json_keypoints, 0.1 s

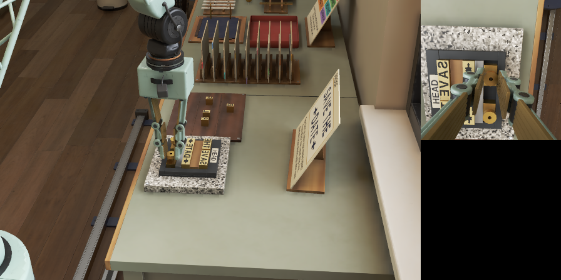R 518 -316 69, 0 0 -100, 4 100 0, 23. Base. Camera -830 -664 923, 84 15 -51, 17 -99 -2
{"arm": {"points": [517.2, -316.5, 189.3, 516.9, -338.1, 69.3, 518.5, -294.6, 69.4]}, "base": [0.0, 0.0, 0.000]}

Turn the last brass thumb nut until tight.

{"arm": {"points": [516.3, -317.4, 189.4, 511.6, -346.3, 69.3, 521.9, -288.4, 69.4]}, "base": [0.1, 0.1, 0.000]}
